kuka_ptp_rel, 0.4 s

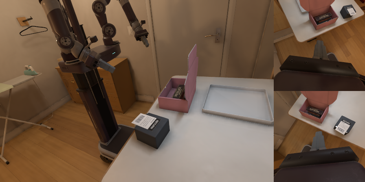R joints 37 -17 59 114 83 44 34, 376 -235 290, 59 41 -69, 58 -82 1, 0. L joints 42 -10 47 126 86 45 23, 349 233 289, 59 -42 -69, -59 -81 -1, 0. Torso joints 867. Base. Camera 828 -715 502, -50 72 -48, 86 47 -18

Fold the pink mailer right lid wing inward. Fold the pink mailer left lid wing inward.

R: PTP_REL {A1 -0.16, A2 0.60, A3 -0.03, A4 -0.08, A5 0.58, A6 -0.15, A7 -0.62}
L: PTP_REL {A1 -0.07, A2 0.70, A3 -0.22, A4 0.09, A5 0.58, A6 -0.09, A7 -0.74}
SET_torso({t1 -38.8})
